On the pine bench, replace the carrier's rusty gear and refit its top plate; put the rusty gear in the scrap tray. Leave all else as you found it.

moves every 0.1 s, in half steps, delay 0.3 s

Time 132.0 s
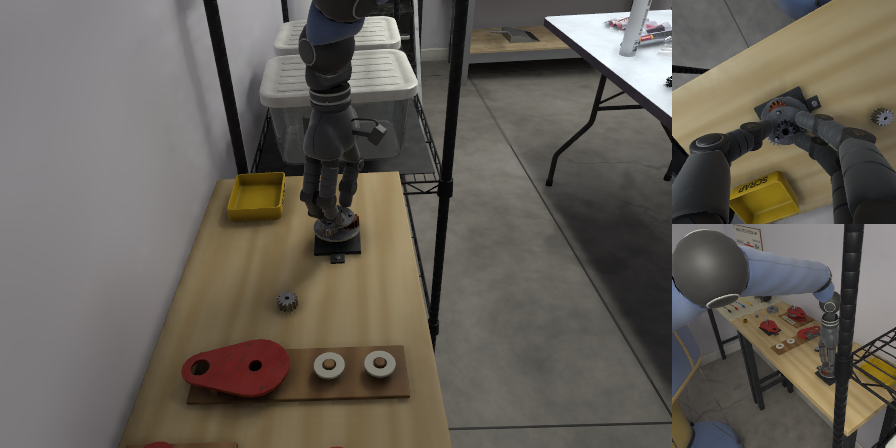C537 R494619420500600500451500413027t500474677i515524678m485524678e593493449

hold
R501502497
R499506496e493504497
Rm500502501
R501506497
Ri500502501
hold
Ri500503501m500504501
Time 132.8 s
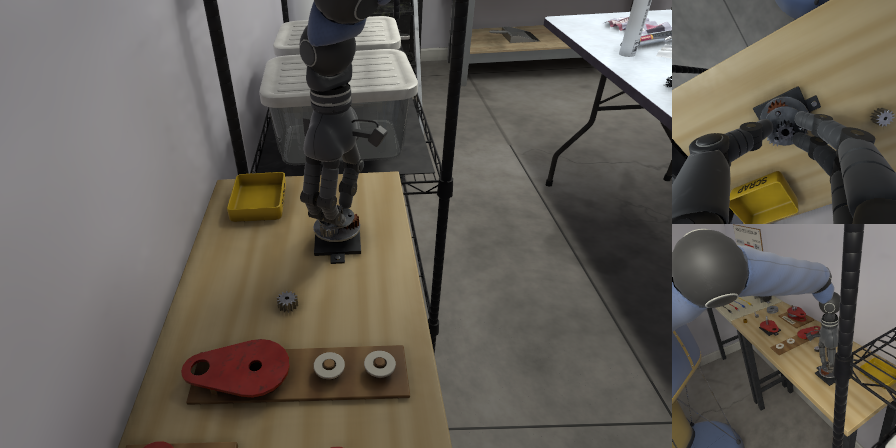C537 R494619419500600500451500413027t500474677i515523678m485523678e593493449

R499500498
R499496498
R499494498i500503501m500504501
Rm500503501
Ri500499500m500499500
hold
Rt500504500i500495500m500494500
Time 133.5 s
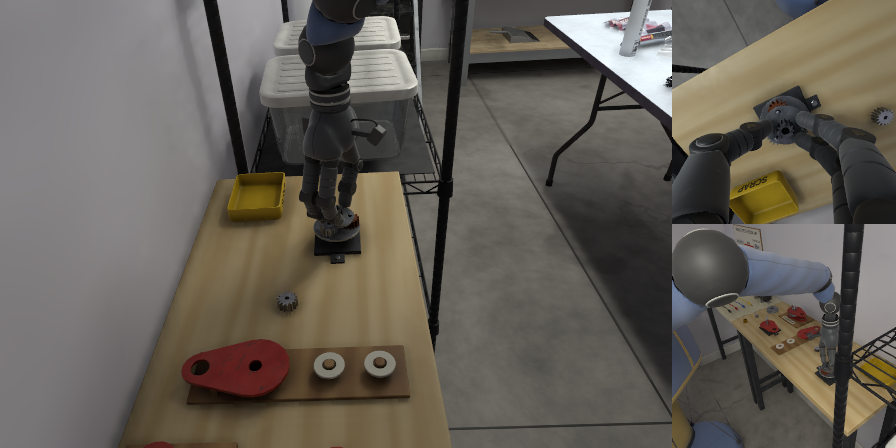C537 R493619420500600500451500413030t500474677i515525678m485526678e593493449

Rt500505500i500494500m500494500
Rt500505500i500494500m500494500
Rt500505500i500494500m500494500
Rt500505500i500494500m500494500
Rt500501500i500494500m500499500
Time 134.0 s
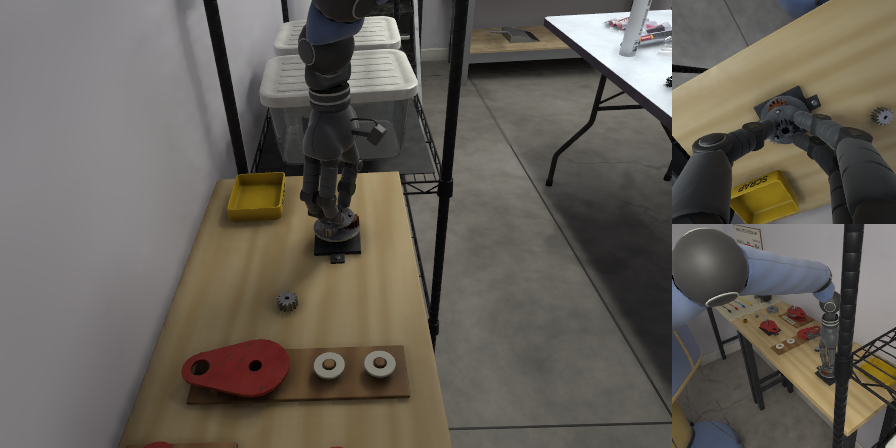C537 R493619420500600500451500413022t500478677i515521679m485522679e593492449

Ri500494500
Rt500502499i500498499m500496498
Rt500508497i500496497m500492497
Rt500513495i500493496m500489496
Rm500490497
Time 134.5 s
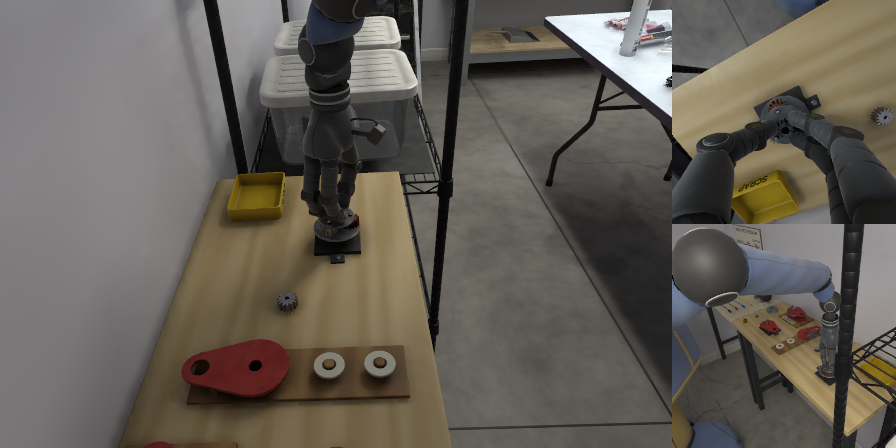C537 R493619420500600500451500413015t500479677i515514679m485519679e593492449

R501492497
R501486497t500511496
R501480497
R501476494500498500500
R505472479500492500500
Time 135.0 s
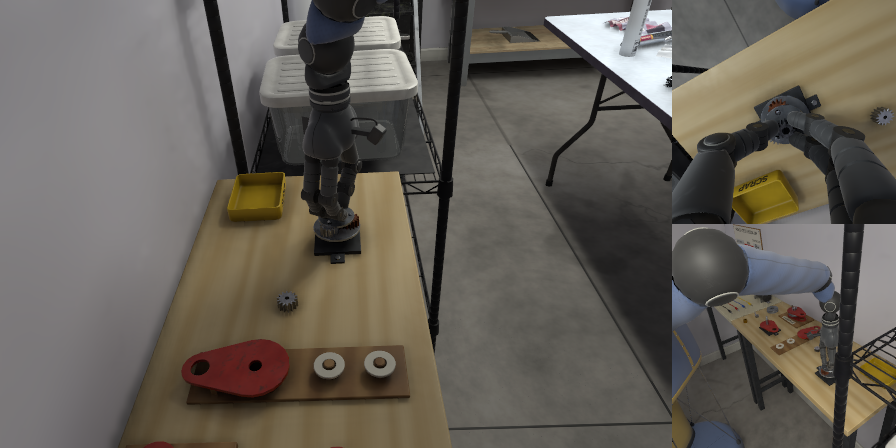C537 R493618420500600500451500413011t500482676i515513677m485518679e593492449

R513474459500486500500t500512496i500492498m500488496
R522482434500482500500t500513495i500491497m500487495e499480484
R529492412500480500500t500514494i500490496m500486495e494482480
R533498400500478500500e488488479
R534506401500476500500e484494480
